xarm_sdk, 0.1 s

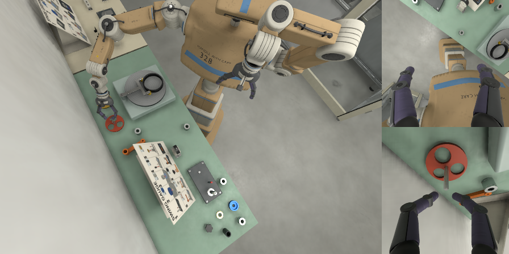R 507 -474 108, 48 22 -85, -42 91 0, 27, tips 0 -22 146, 0 22 146. L 261 111 532, 0 0 -100, 0 -100 0, 126, tips 0 75 146, 0 -74 147. Base. Camera 685 36 1144, -31 -4 -95, -40 91 10
right.set_servo_cartesian([507.3, -473.7, 108.4, -180.0, 31.9, -155.3])
right.set_gripper_position(185)
right.move_thumb(0.0, -22.4, 146.3)
right.move_index(0.0, 21.6, 146.4)
left.set_servo_cartesian([261.1, 110.9, 532.0, -179.9, 0.1, 0.0])
left.set_gripper_position(850)
left.move_thumb(0.0, 74.5, 146.0)
left.move_index(0.0, -74.0, 146.6)
base.move(0.0, 0.0, 0.0)

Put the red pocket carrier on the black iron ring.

right.set_servo_cartesian([507.2, -473.2, 107.3, -180.0, 31.9, -155.5])
right.set_gripper_position(136)
right.move_thumb(0.0, -16.4, 146.3)
right.move_index(0.0, 16.7, 146.4)
left.set_servo_cartesian([261.2, 110.8, 531.9, -180.0, 0.1, 0.0])
base.move(0.2, 0.0, 0.0)
